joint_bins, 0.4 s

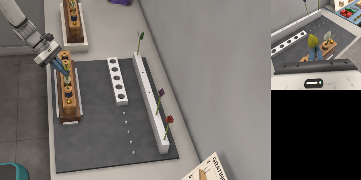R joints -30 20 138 -96 45 152, 500 74 183, 63 -44 -64, -57 -82 0, 4. Torso joints 562. Base. Camera 480 -999 1154, 21 68 -70, 98 -20 9

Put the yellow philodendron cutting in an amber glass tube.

128 136 129 119 129 140 0 128 128 128 128
